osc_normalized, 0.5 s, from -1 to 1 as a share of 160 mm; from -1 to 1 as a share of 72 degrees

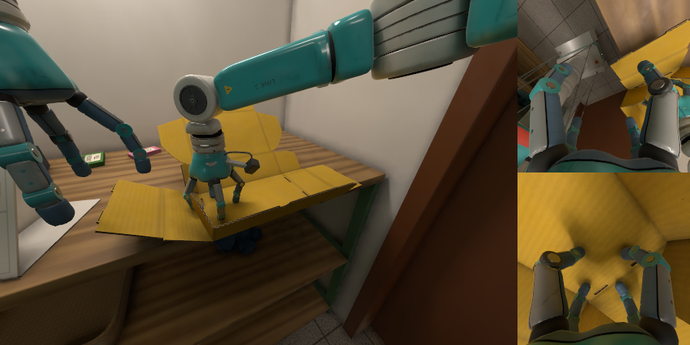R 482 -19 865, 0 1 -100, -14 99 1, 63, tips 0 -43 123, 40 0 123, 0 34 122, -39 0 123. L 358 116 1012, -9 -10 -99, 91 38 -12, 114, tips 0 66 124, 62 0 124, 0 -62 124, -62 0 124. Base. Head -16 28. Camera 163 -26 1103, 85 -24 -47, -27 -96 0

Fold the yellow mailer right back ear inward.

[0.013, -0.068, 0.082, 0.000, -0.002, 0.028, -0.10, 0.000, 0.017, -0.002, 0.000, 0.000, 0.000, 0.000, 0.027, 0.001, -0.011, 0.000, 0.008, 0.002, 0.000, -0.001, 0.000, 0.000, 0.000, -0.87, 0.000, 0.000, 0.000, 0.000, 0.000, 0.000, 0.000, 0.000, 0.000, 0.000, 0.000, 0.000, 0.000, 0.000, 0.000, 0.000, 0.000]
